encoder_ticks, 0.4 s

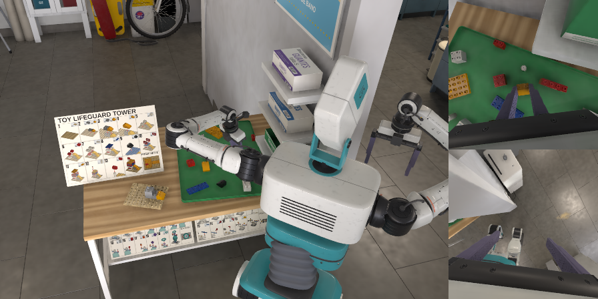R joints 107 42 -65 116 -61 115 -97, 330 -174 303, 0 0 -100, 0 -100 0, 128. L joints 64 87 -75 103 -92 62 -8, 442 457 34, 27 -11 -96, -40 -92 0, 30. Torso joints 263. Base. Camera -895 -132 1246, 69 34 -64, 46 -89 2
3263,2530,1304,3363,1356,3359,940,128,2781,3041,1190,3225,1005,2758,1960,30,263,0,0,2048

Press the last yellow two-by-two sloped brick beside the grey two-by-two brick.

3264,2530,1305,3362,1357,3360,940,128,2859,3180,1176,3360,993,2809,2169,0,262,0,0,2048
